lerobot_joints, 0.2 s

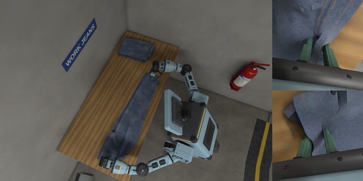R joints 126 64 -87 83 -82 90 -160, 559 -435 816, 0 15 -99, 1 99 15, 27. L joints 123 50 -78 43 91 -94 -6, 634 522 817, 5 -16 -99, 0 99 -16, 26. Torso joints 264. Base. Camera 352 557 2562, 16 -40 -90, -92 -39 0
{"right_j1.pos": 126.4, "right_j2.pos": 64.0, "right_j3.pos": -87.3, "right_j4.pos": 83.2, "right_j5.pos": -82.0, "right_j6.pos": 90.4, "right_j7.pos": -160.2, "right_grip.pos": 25, "left_j1.pos": 123.1, "left_j2.pos": 49.8, "left_j3.pos": -77.9, "left_j4.pos": 43.2, "left_j5.pos": 91.0, "left_j6.pos": -94.1, "left_j7.pos": -6.3, "left_grip.pos": 23, "t1.pos": 263.7, "forward.pos": 0.0, "left.pos": 0.0, "turn_left.pos": 0.0}

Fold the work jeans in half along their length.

{"right_j1.pos": 125.5, "right_j2.pos": 63.7, "right_j3.pos": -86.8, "right_j4.pos": 82.2, "right_j5.pos": -79.9, "right_j6.pos": 89.7, "right_j7.pos": -161.0, "right_grip.pos": 19, "left_j1.pos": 122.4, "left_j2.pos": 49.2, "left_j3.pos": -77.3, "left_j4.pos": 41.8, "left_j5.pos": 92.0, "left_j6.pos": -94.3, "left_j7.pos": -7.0, "left_grip.pos": 16, "t1.pos": 263.5, "forward.pos": 0.0, "left.pos": 0.0, "turn_left.pos": 0.0}
